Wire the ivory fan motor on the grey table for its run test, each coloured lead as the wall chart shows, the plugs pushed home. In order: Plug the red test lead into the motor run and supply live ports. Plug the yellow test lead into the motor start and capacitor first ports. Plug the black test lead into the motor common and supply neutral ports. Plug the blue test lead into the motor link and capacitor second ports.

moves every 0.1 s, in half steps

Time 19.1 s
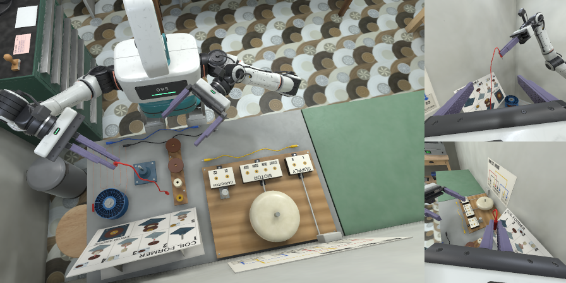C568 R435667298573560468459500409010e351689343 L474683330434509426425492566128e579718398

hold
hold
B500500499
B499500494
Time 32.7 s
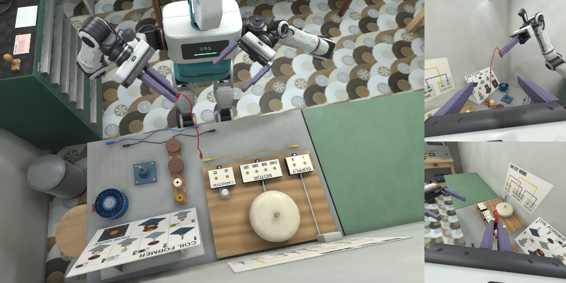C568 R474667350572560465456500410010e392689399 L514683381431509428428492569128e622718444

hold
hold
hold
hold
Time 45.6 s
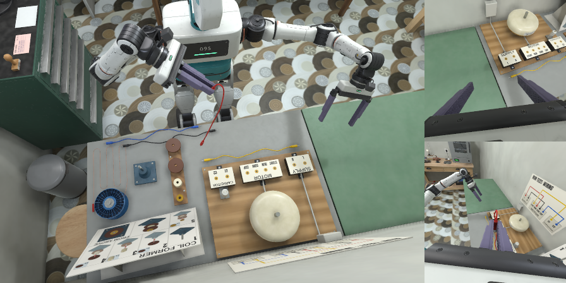C568 R504669360581556481477500403010e404690392 L632741366482585450402483508128e627719464

R598512526499480493500
R598512526499482493500
R600516525499482493500
R601518523499482493500
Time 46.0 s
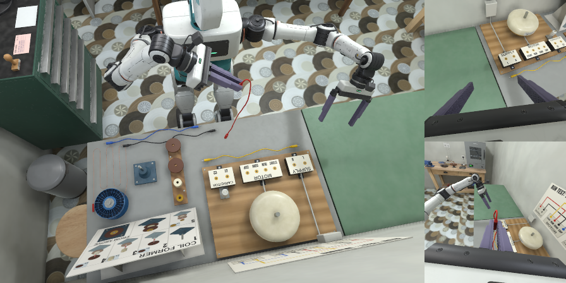C568 R526673365585552493491500400010e417692388 L632741366482585450402483508128e627719464

R600520522499484493500
R600522522499484493500
R597526522500484494500
R596532520500484494500
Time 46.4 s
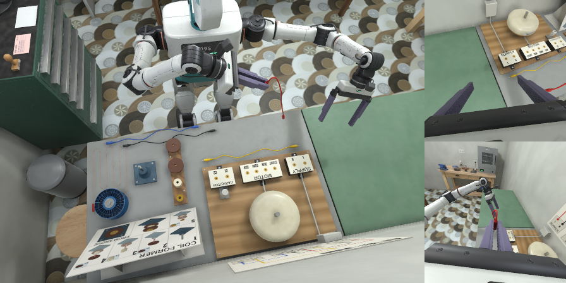C568 R548678370587548504504500400010e433694385 L632741366482585450402483508128e627719464

R593542520500484497500
R586550518500484500500 L499500501500502500460
R567564514498486507500 L490502501503506497460
R542576507497490517500 L480502502503510494460
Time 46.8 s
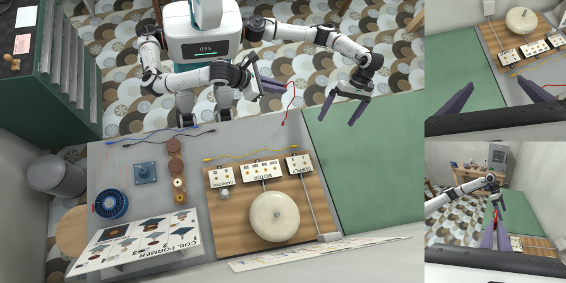C568 R565691374585552514516500401010e448698386 L631742366481586452402485510118e627719464

R501572501496496525500 L469504502506514492500
R463560496495498532500 L460506504510520488460
R431552488492500535500 L449506504512526483460
R413552483495500535500 L442508505512528483460
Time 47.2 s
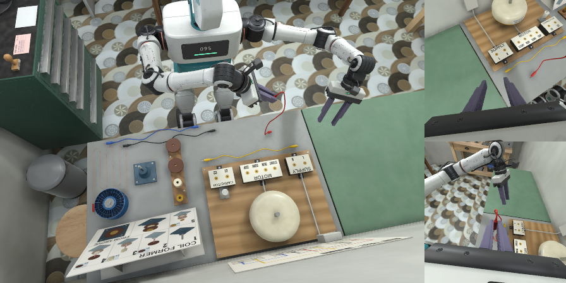C568 R555704372570570512517499401010e449697387 L621743367483591461404494526039e626719460

R404550483495500532500 L440508506515530484479
R402548483496500531500 L439508508516530482500
R402550483495500530500 L439510508513530482500
R404554483496498528500 L439508505513532482500
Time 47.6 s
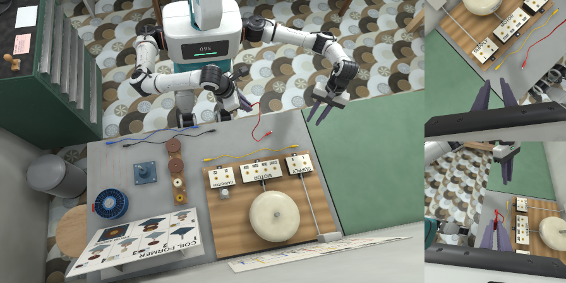C568 R534716368553585508517499401010e439696385 L608745369489596474412503547029e624719452

R407558483498500527500 L439508505515532484500
R407558483496500525500 L439510505516530482500e482482457
R409558484496500523500 L439508508515530481500e483472464
R409558484496500523500 L439506508513530482500e481468465
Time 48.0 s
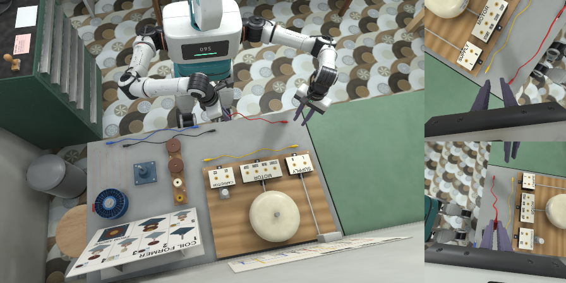C568 R513729364537593506517500401010e427700384 L594747370499599487426508567029e621715442

R409560484498500524500 L438510506515530484500e477468461
R410560483498500524500 L439512505515530484500e473464459
R410558483496500523500 L440514506513532482500e472462464
R413558483496498523500 L440518506513532482500e469462464
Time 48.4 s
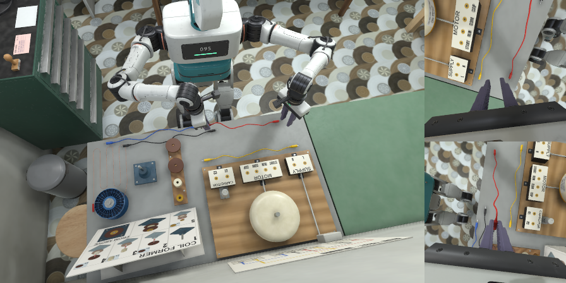C568 R493742361520598503517500401010e416704384 L581750372511599496446509584029e615707434

R418554483496500523500 L445524505515530484500e464462462
R427550486497500520500 L447532505515530484500e462464462
R434544488497500517500e466496510 L452538504513530482500e459466465
R438540489498500516500e470488512 L457540504512530483500e457468466
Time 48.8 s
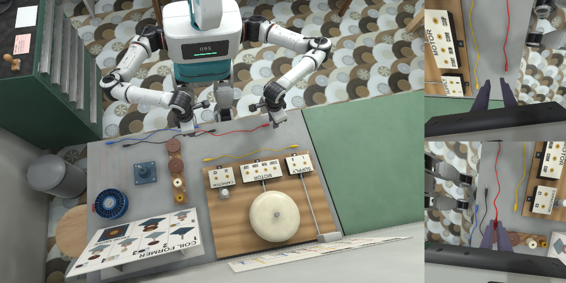C568 R477753358506600501517500401010e408705386 L569757373524597503468505594029e606699425

R448534491497500514500 L466540505512526486500e460476469
R456528491497500511500 L473540503510522488500e467492471
R463524493498500510500 L480536502506516492500e475504477
R473518495500500508500 L484530501504510496500
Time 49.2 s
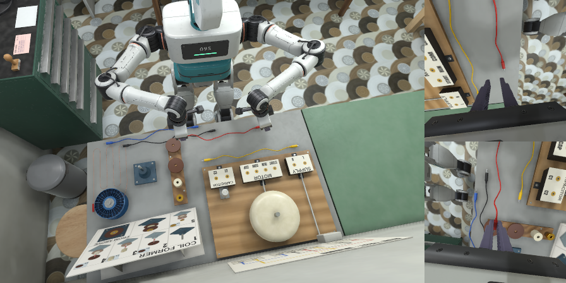C568 R468759356498600499517500401010e403706388 L564765373533594505482501598029e599696419

R484510498 L493516501
hold
L500500500
hold
L499502501
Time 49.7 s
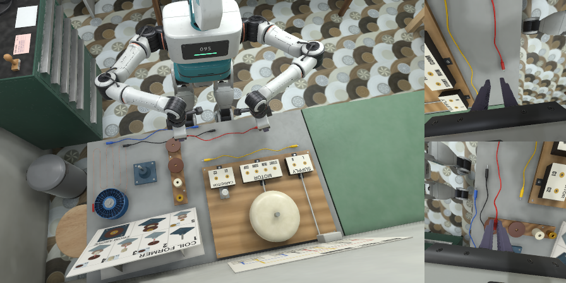C568 R467760356497600499517500402010e402706388 L563767373533594506483500599029e598697418

L493514510500496500500
L487526518500492500500
L482536525500488500500
L479540528500486500500
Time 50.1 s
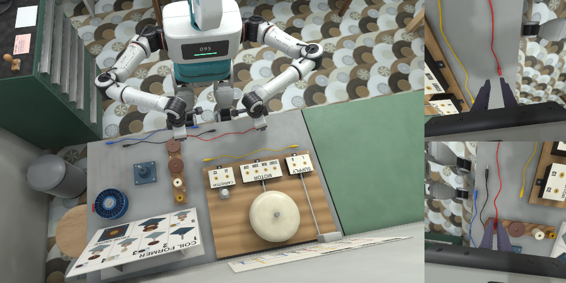C568 R467760356497600499517500402010e402706388 L560773378533594508476500597029e598699417

L484544524500490500500
L490544515
L494538508500498500500
L497532503
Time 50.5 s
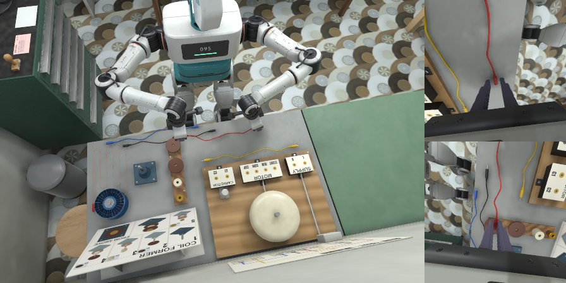C568 R467760356497600499517500402010e402706388 L558782381533594509473501596029e597703415

L499524501
L500516500
L500508500
hold
L500504500500500500472
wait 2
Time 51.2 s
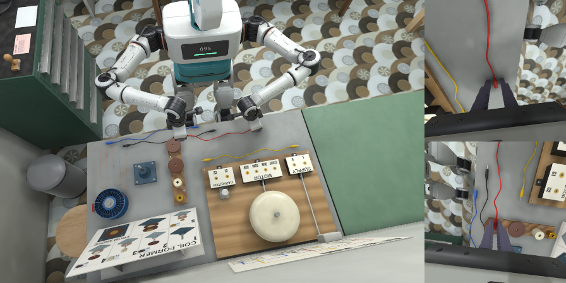C568 R467760356497600499517500402010e402706388 L558784381533594509473500596029e597705414

hold
hold
hold
hold
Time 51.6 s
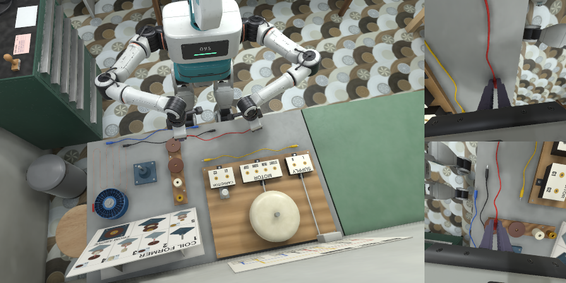C568 R467760356497600499517500402010e402706388 L558784381533594509473500596010e597705414

hold
R501500499500502497500 L511490498497500503500
R501500499499502493500 L520476498496498507500
R503498500499504487500 L521464499491494514500
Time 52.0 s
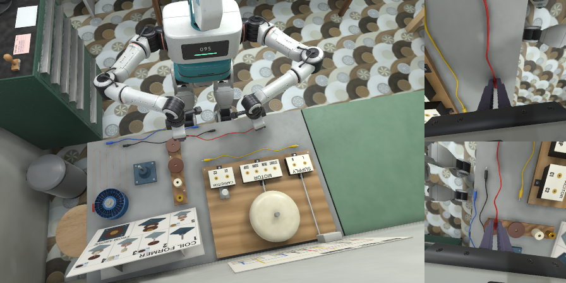C568 R467760356500600499516499401010e401707388 L560781381529595507471502596010e600704417

R501498499498508480500 L523458498488492519500
R509498497497510476500 L530456494485492525500
R517496498497512473500 L537452490482490528500
R527494497497512470500 L540452487482490531500
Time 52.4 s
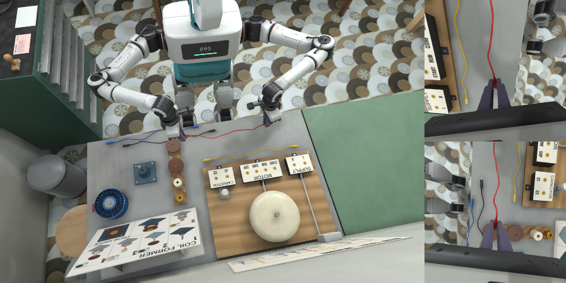C568 R470759355519598496507494400010e393710391 L567771379510599496464508593010e613704432

R531494493497510470500 L540454482482490531500
R534494490497510470500 L540458476481490529500
R540496487495512469500 L542462472481490529500
R546494482495512469500 L542470466481490529500
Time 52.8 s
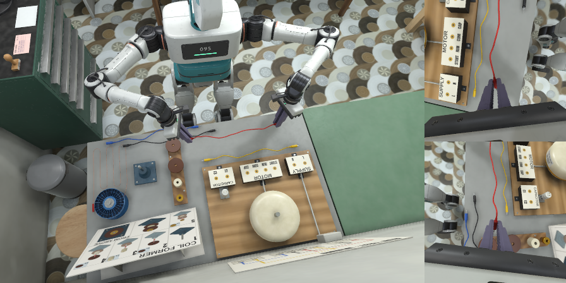C568 R478758353540591490497491400010e388715394 L577762373488597481455511588010e622708448

R550494475497512470500 L542476460481488529500e519514553
R556496472497512470500 L541482456481488532500
R560496471495512469500 L540484455481490532500
R565496467495512469500 L541488453479490530500
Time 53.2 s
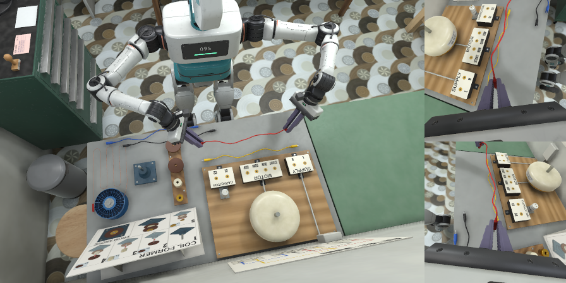C568 R491757346559579484486490402010e388720394 L586758364467588466445512583010e626711458

R571496464495512469500 L540492452478488529500
R579498464495512469500 L540496455479488530500
R586500469495512469500e527524485 L540498457481490529500
R597504475494512470500e536526483 L539502463481490529500
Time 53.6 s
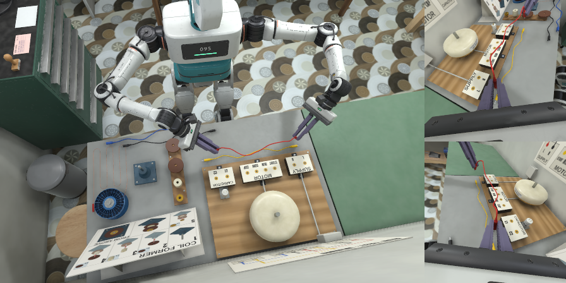C568 R509756339574563476475492404010e393726391 L594757354452573450436510576010e627716462

R604508479494512470500 L536506469479488530500
R610510482495512469500 L536508472479488530500
R611510484497512470500 L535508470481490529500
R610510482495512472500 L534508471481490529500
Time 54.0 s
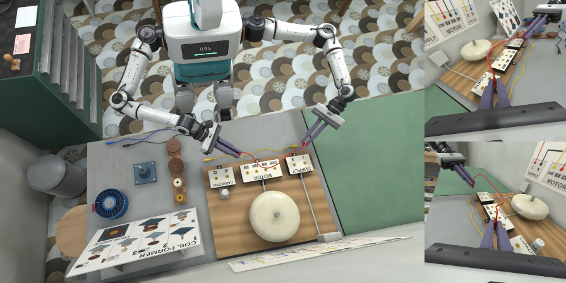C568 R533758335583545468465496406010e406735387 L602759347442552437428505570010e627720464

R608510484495512472500 L534508471482490528500
R601510482495510474500 L531506468484490524500
R591510475496508481500 L522508463487492518500
R573512464499504490500 L507510455494496511500
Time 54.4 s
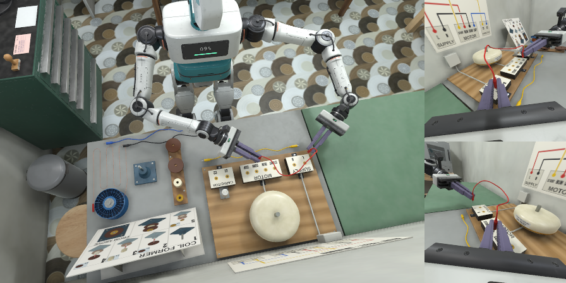C568 R554761331587530462460500408010e424746386 L608761340440535428424500565010e626724460

R554512458 L493510449
R534512463e548478493 L489512456
R521514472499502501500e533484497 L491514467
R510512485e518494499 L496510484
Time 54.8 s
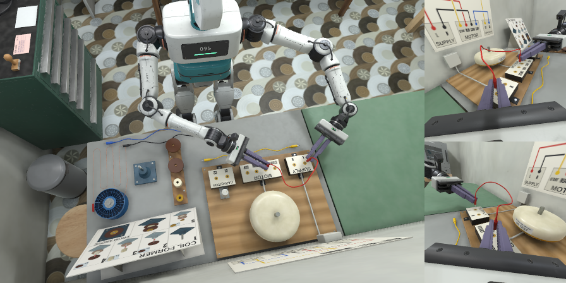C568 R561763324587529461459500409010e435742384 L606763331439534428424500565010e624726450

R503510494e506498500 L499508496
hold
R500502500 L499502501
L500502500
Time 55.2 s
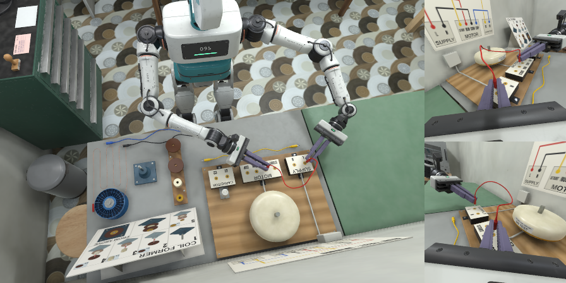C568 R561764323587530461459500409010e436742384 L606764331439534428424500564010e623727449

L500502500
hold
hold
hold
R501504501499500496500 L500504500
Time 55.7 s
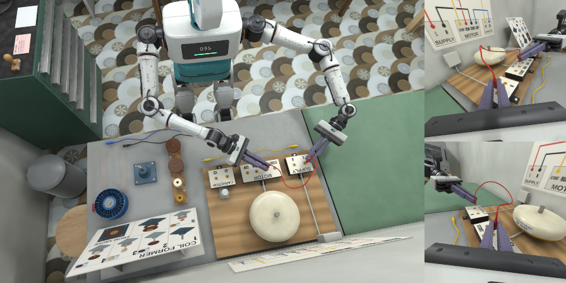C568 R561765323587530461459500409010e436742385 L606764331439534428424500564010e623727449

R501508501497500494500 L499508501
R500512500497500494500 L499510501
R500510500 L501510501
R500510500 L501510501
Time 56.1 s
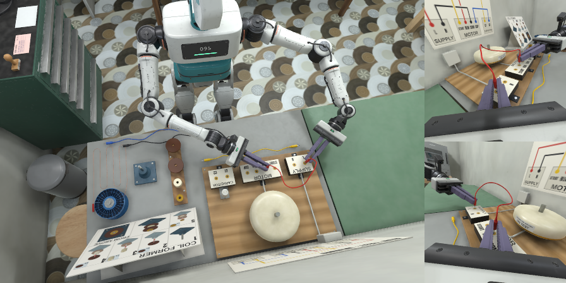C568 R562767323588526460459500409010e436745385 L606766331439534428424500564010e623728449

R500510500 L500510500
R500512500 L500510500
R500514500 L500512500
R500520500 L500520500
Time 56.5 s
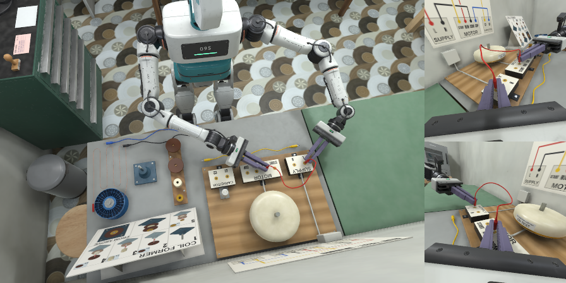C568 R562768323588525460459500409010e436746386 L606768331439534428423500564010e623729449

R500528500 L500526500
R500534500 L499534499
R500536500 L499536499
R501544499 L499542499
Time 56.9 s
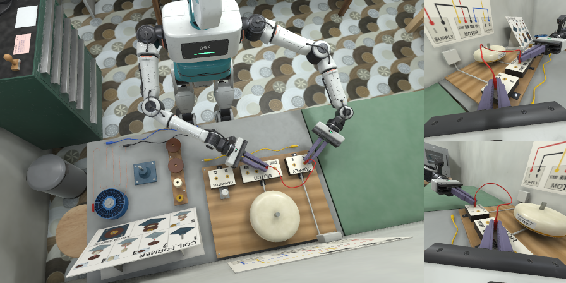C568 R562770324589522460459500409010e437747386 L606770332439532427423500564010e623730448

R501548499 L499544499
R500542500 L499542499
R500540500 L499540499
R500530500 L499530499
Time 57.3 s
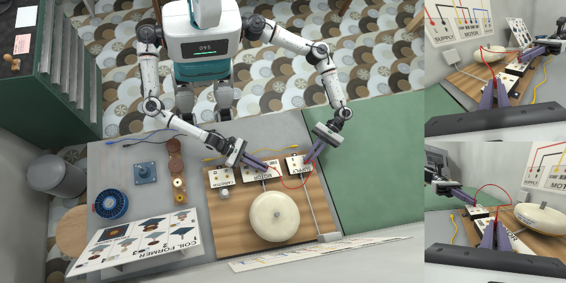C568 R562771323589521459459499409010e437747386 L606771332439530427423501564010e622731448

R500518500 L499518499e501486501
R500506500 L499506499e503482500
R500498500 L499498499
R500496500 L500496500
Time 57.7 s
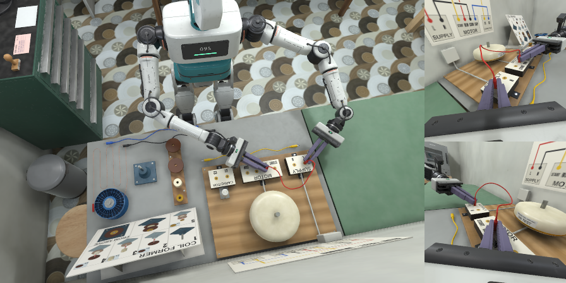C568 R562771323588525460459500409010e437747386 L606771331439534428424500564010e623729448

hold
hold
R499496501500500500510 L500496500499500499510
hold
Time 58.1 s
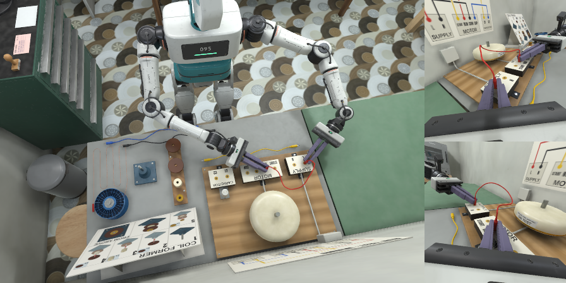C568 R562771323588526460459500409010e437747386 L606771331440535428424500565010e623728449

L500498500
L500498500499500501500
R499498501
hold
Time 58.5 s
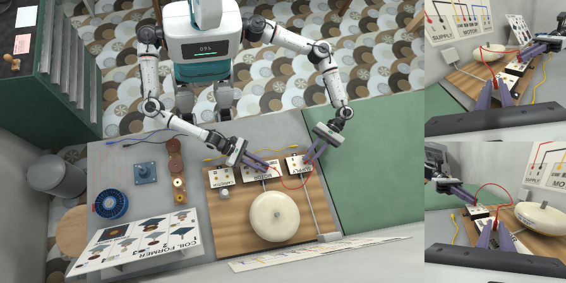C568 R562770324588526460459500409020e436747386 L606770331439534428424500565020e623729448

hold
hold
R483496508500500503500 L513494520
R464492514500498506500 L524488540501500499500
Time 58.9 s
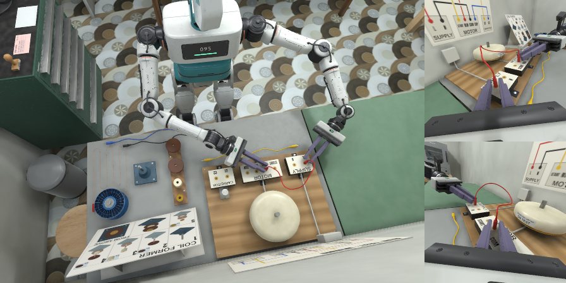C568 R559770324588527460459499409020e435747386 L608769334440534428423500564020e624728450

R458492517501496516500 L518482549503502494500
R461494514505492526500 L506484544507506488508
R460494513506490533500 L497490532513510479500
R456492514504490537500 L494494520518512472500
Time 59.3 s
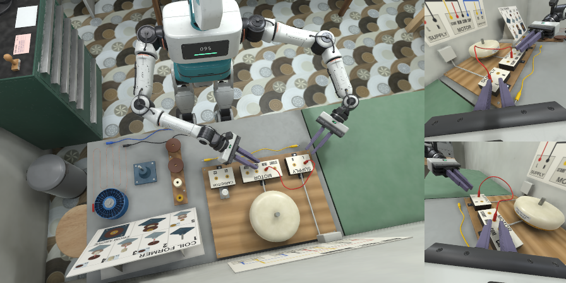C568 R550768328583545466465494407020e427739383 L609766343441546434427504568020e626724458

R456494514504490537500 L491494514518512469500
R457494513506490536500 L491496514517512468500
R456494511507490537500 L493496512518512467500
R454494510504490537508 L490496512519512468500
